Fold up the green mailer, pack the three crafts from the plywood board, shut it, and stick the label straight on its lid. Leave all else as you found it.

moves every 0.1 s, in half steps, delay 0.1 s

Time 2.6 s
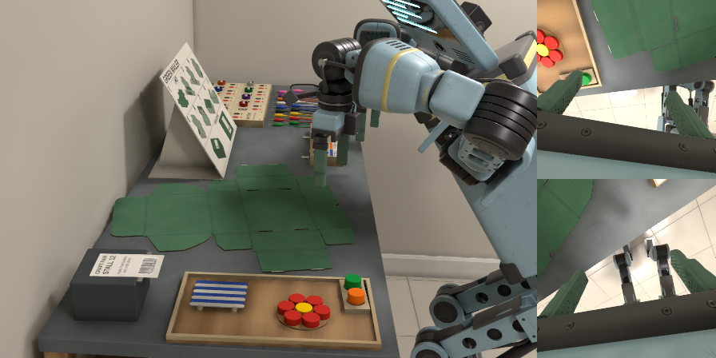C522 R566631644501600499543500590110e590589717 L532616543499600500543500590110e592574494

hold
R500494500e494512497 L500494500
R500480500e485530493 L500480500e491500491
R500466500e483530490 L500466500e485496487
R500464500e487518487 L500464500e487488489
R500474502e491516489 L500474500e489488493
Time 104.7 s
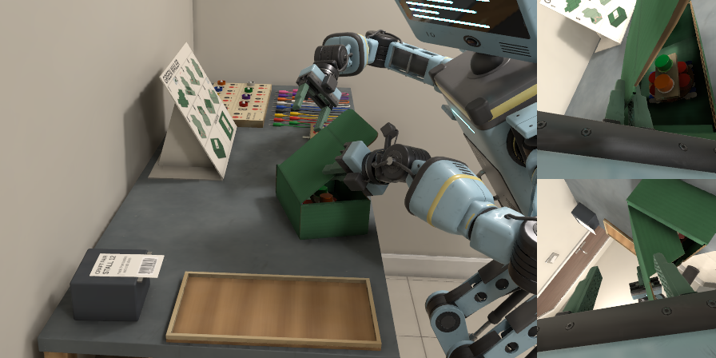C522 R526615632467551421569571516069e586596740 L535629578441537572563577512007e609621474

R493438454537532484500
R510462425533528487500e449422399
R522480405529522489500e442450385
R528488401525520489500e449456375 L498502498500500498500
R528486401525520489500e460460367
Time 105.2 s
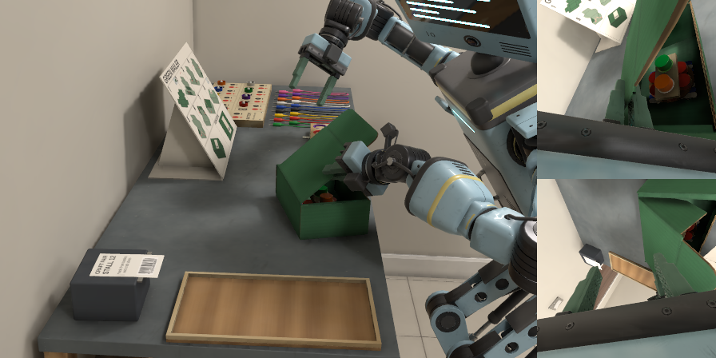C522 R526601618459578452582554518069e574572716 L535629578441537572563577512007e609621474

R530486400525520489500e467472359
R534494404523518492500e480480361
R548522435518514494500e493488408
R559550468510508497500e490510457
R550560493504504498500e481532490
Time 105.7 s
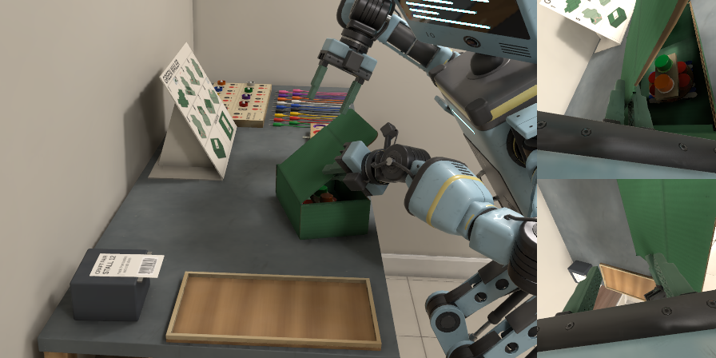C522 R536600593461589477589543513069e567564682 L535629578442537572563577512007e608621474

R534558503
R519552504
R508554501
R502560500
R498562500
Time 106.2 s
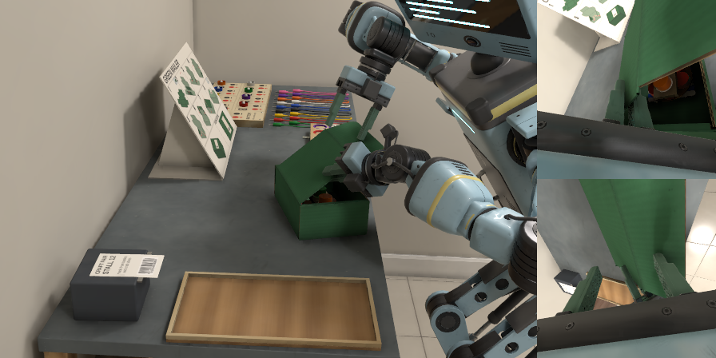C522 R545615593462590480590541512069e563571681 L534630577441538571563577510007e608621474

R488554497
R477544494
R471538495 L502498500504500502500
R471532495 L504502502503500506500
R475524494501498494500 L506504501501500508500
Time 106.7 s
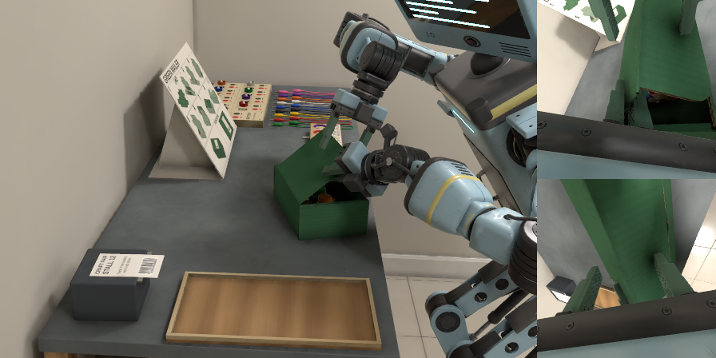C522 R541627592462590480590541513069e560577680 L534630577441537572562577511007e609621474

R481518496503496488500 L508506503499500508500
R488510499501498492500 L506506503
hold
R492502499
hold
R492504499500500500500 L506504503500504500500
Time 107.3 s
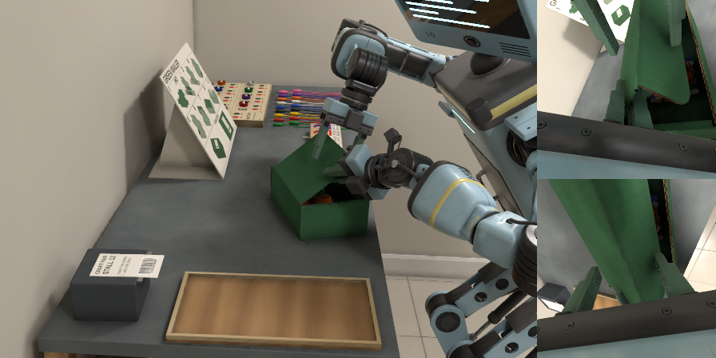C522 R538630591469593481593534515070e559581679 L534631577438534570558581511007e610622474

R490512497501494492500 L509510505499504510500
R489522493502488484500 L513518505496504521500
R489526493504490479500 L517524506492504525500
R491522493504494479500 L517524508492504523500
R495510494501498488500 L515520509495504515500
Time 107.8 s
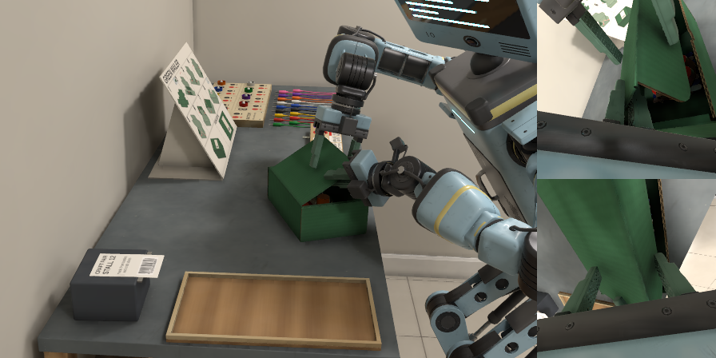C522 R538635590482597482595522522071e557585677 L535633577433528569546588509007e612625474

R504498500 L513514509497506506500
R525488506
R543482510e506478519
R531486509
hold
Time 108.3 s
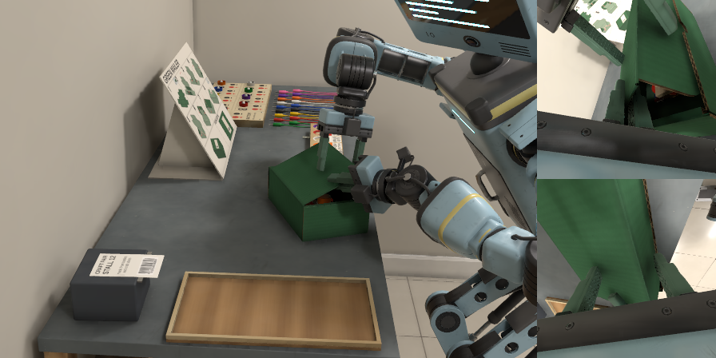C522 R543635591487598483596517523069e558584678 L537635578433523570539592506007e614628474

R500500500
hold
R500500500 L500508498498500498531
R500502504500494500500 L498504498
R503506506500490500500 L496498498
